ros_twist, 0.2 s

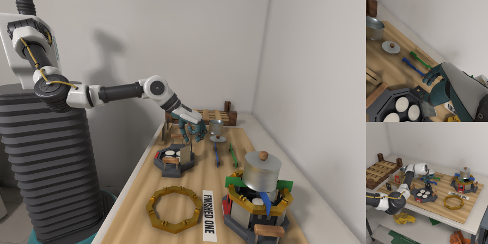R 494 -623 107, 10 1 -100, 90 -43 8, 22, tips 15 28 125, 23 66 125, 7 65 125, -10 40 66, -21 39 59. Base. Camera 188 -1142 391, 43 83 -35, 89 -45 1

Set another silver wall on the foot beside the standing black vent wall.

twist: {linear: {x: 0.059, y: 0.133, z: 0.042}, angular: {x: 0.00, y: -0.01, z: -0.09}}
gripper: {position: 0.022}
thumb: {thumb_x: 0.000, thumb_y: 0.000, thumb_z: 0.000}
index: {index_x: 0.000, index_y: 0.000, index_z: 0.000}
middle: {middle_x: 0.000, middle_y: 0.000, middle_z: 0.000}
ring: {ring_x: 0.000, ring_y: 0.000, ring_z: 0.000}
little: {little_x: 0.000, little_y: 0.000, little_z: 0.000}
cmd_vel: {linear: {x: 0.000, y: 0.000}, angular: {z: 0.00}}
